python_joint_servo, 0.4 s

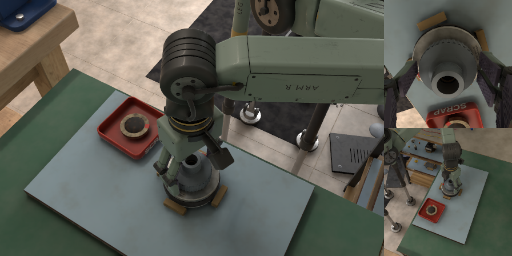R joints -66 108 76 124 67 91 -128, 600 0 76, 0 0 -100, 92 -39 0, 79. Torso joints 502. Camera 870 165 652, -49 -29 -82, -51 86 -1
arm.servo_j([-1.155, 1.889, 1.320, 2.171, 1.176, 1.590, -2.234])
arm.gripper.move(0.079)
torso.move(0.502)

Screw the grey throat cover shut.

arm.servo_j([-1.154, 1.893, 1.323, 2.171, 1.173, 1.589, -2.248])
arm.gripper.move(0.054)
